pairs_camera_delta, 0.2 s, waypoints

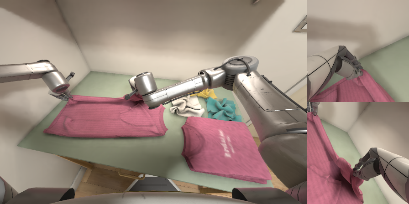R -100 -58 640, 0 45 89, -50 -77 39, 0, tips 18 45 135, 25 56 136, 2 51 135, -11 49 131. L -553 -38 699, -1 43 90, 98 19 -8, 0, tips 17 -41 135, 24 -56 136, 7 -56 136, -11 -52 132. Base. Head 0 49. Camera 1331, 0 -66 -76

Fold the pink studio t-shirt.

R: position x=-1 y=+28 z=-6 rotation rx=+1.4 ry=+0.0 rz=+0.0 thumb thumb_x=+4 thumb_y=+35 thumb_z=-19 index index_x=-5 index_y=-21 index_z=-10 middle middle_x=+3 middle_y=-10 middle_z=-6 ring ring_x=+0 ring_y=+3 ring_z=+1 | L: position x=+0 y=+12 z=-4 rotation rx=+1.9 ry=+0.0 rz=+0.0 thumb thumb_x=+5 thumb_y=-38 thumb_z=-19 index index_x=-3 index_y=+21 index_z=-10 middle middle_x=-1 middle_y=+13 middle_z=-7 ring ring_x=+0 ring_y=-1 ring_z=+0 | base forward=+0 left=+0 turn_left=+0.0 | head pan=-0.1 tilt=+0.0
